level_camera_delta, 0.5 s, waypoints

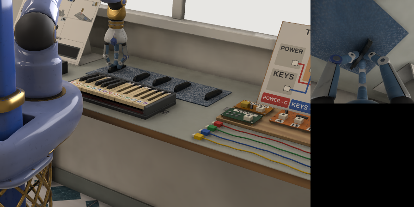R -126 584 1952, 0 100 0, -85 0 52, 13, tips 0 -18 147, 9 6 148, -13 7 147. Base. Camera 611, 2 35 94, 100 -5 0

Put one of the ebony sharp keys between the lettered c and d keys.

R500500500500500500503t500525486i471482476m529483478 B500500500
